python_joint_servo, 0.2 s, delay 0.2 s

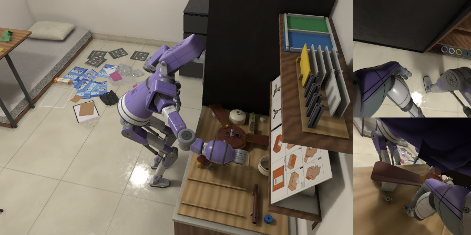R joints 100 70 -65 55 115 -106 -115, 439 -489 843, 0 0 -100, -21 98 0, 0, tips 15 40 124, 16 53 125, 6 44 66, -10 41 58. L joints -11 46 0 96 67 -56 18, 122 312 519, -59 -53 -61, -65 -12 75, 96, tips 15 12 123, 21 -106 124, 4 -106 125, -13 -107 122. Torso joints 324. Base. Camera 157 -1440 2181, 0 71 -71, 100 -1 -1
right.servo_j([1.750, 1.226, -1.130, 0.964, 2.005, -1.844, -2.000])
right.gripper.move(0.000)
right.move_thumb(0.015, 0.040, 0.124)
right.move_index(0.016, 0.053, 0.125)
right.move_middle(0.006, 0.044, 0.066)
right.move_ring(-0.010, 0.041, 0.058)
left.servo_j([-0.185, 0.800, -0.002, 1.676, 1.174, -0.978, 0.311])
left.gripper.move(0.096)
left.move_thumb(0.015, 0.012, 0.123)
left.move_index(0.021, -0.106, 0.124)
left.move_middle(0.004, -0.106, 0.125)
left.move_ring(-0.013, -0.107, 0.122)
torso.move(0.324)
base.move(0.000, 0.000, 0.000)

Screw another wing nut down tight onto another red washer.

right.servo_j([1.808, 1.313, -1.036, 1.344, 2.102, -1.807, -1.593])
right.move_thumb(0.016, 0.048, 0.121)
right.move_index(0.017, 0.046, 0.123)
right.move_middle(0.006, 0.044, 0.063)
right.move_ring(-0.010, 0.042, 0.056)
